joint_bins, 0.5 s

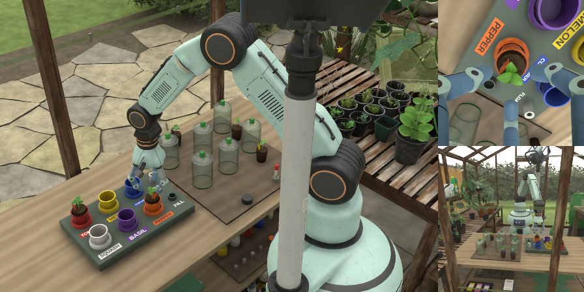R joints -21 37 102 -1 37 15, 472 188 142, 0 1 -100, 99 13 0, 47, tips 0 -32 147, 27 16 147, -27 16 146. Torso joints 320. Base. Camera -423 753 1076, 58 -55 -60, -68 -73 1

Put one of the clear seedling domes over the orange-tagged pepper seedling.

128 122 128 128 133 127 81 128 130 128 126 127 128 130 127 128 128 128 128 128
